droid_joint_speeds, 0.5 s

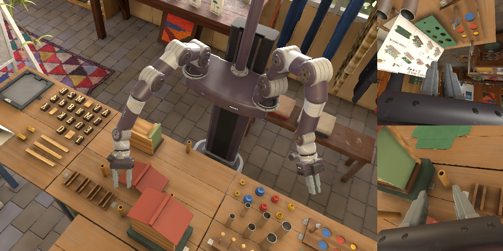R joints 12 60 33 48 -89 -32 -113, 682 -196 153, 63 41 -66, 43 -89 -14, 47. L joints 50 7 47 111 0 -35 0, 348 524 282, 50 58 -65, -76 65 1, 14. Torso joints 835. Base. Camera 1073 272 1352, -55 -25 -80, -49 87 6

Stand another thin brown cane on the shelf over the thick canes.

[-0.08, 0.39, -0.13, -0.40, 0.04, 0.06, -0.21, 0.50, 0.00, 0.00, 0.00, 0.00, -0.01, 0.00, 0.00, 0.85, 0.000, 0.000, 0.000, 0.000]
